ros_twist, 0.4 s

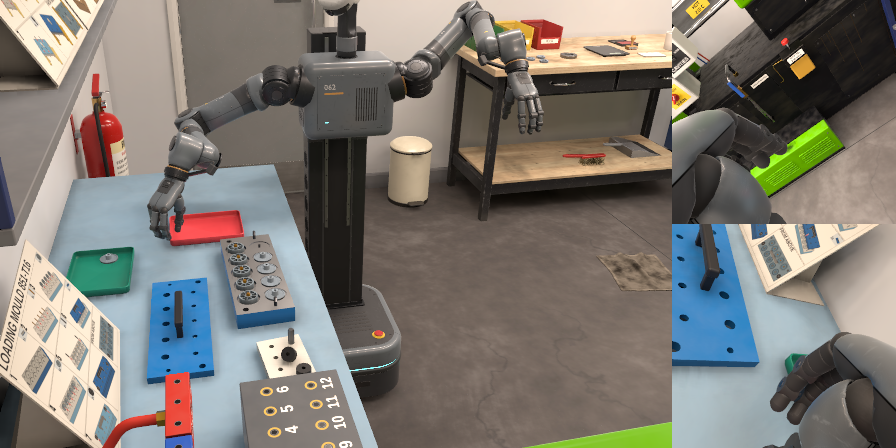R 468 -559 103, -1 1 -100, 76 -65 -2, 28, tips 17 24 124, 26 69 124, 6 69 125, -13 40 66. L 424 404 330, -1 0 -100, -100 -7 1, 96, tips 17 13 122, 29 -106 123, 6 -107 125, -18 -107 121. Base. Camera 2062 -456 928, -87 18 -46, 20 98 1

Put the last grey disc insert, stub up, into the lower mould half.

right_twist: {linear: {x: -0.068, y: -0.220, z: -0.027}, angular: {x: 0.01, y: 0.02, z: -0.22}}
right_gripper: {position: 0.029}
right_thumb: {thumb_x: 0.000, thumb_y: 0.000, thumb_z: 0.000}
right_index: {index_x: 0.000, index_y: 0.000, index_z: 0.000}
right_middle: {middle_x: 0.000, middle_y: 0.000, middle_z: 0.000}
right_ring: {ring_x: 0.000, ring_y: 0.000, ring_z: 0.000}
left_twist: {linear: {x: 0.000, y: 0.000, z: 0.000}, angular: {x: 0.00, y: 0.00, z: 0.00}}
left_gripper: {position: 0.096}
left_thumb: {thumb_x: 0.000, thumb_y: 0.000, thumb_z: 0.000}
left_index: {index_x: 0.000, index_y: 0.000, index_z: 0.000}
left_middle: {middle_x: 0.000, middle_y: 0.000, middle_z: 0.000}
left_ring: {ring_x: 0.000, ring_y: 0.000, ring_z: 0.000}
cmd_vel: {linear: {x: 0.000, y: 0.000}, angular: {z: 0.000}}
